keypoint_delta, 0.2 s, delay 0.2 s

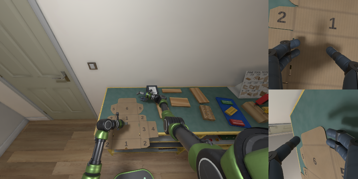R 55 768 663, -70 56 44, 58 81 -11, 54, tips 0 -36 145, 12 35 146, -12 35 146. L -119 783 369, -2 90 43, 100 0 5, 54, tips 0 36 146, 12 -35 146, -12 -35 147. Base. Camera 840, 0 71 70, 100 0 0

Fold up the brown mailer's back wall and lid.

R499502502498496500503504499t500500500i500500500m500501500 L499501502505500500496500499t500500499i500500500m500500501 B487498499
